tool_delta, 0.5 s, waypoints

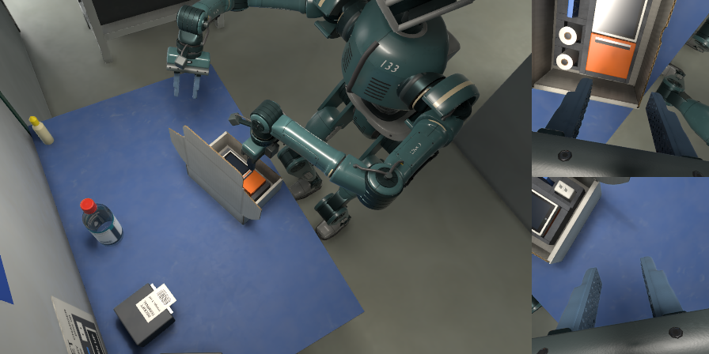R -146 906 728, -12 93 -35, -99 -14 -3, 40. L 69 961 552, -1 100 2, 67 -1 75, 54. Base. Camera 1136, 8 89 46, 100 -9 0

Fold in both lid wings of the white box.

R570523499520493461500 L432478408498512503486 B500500500
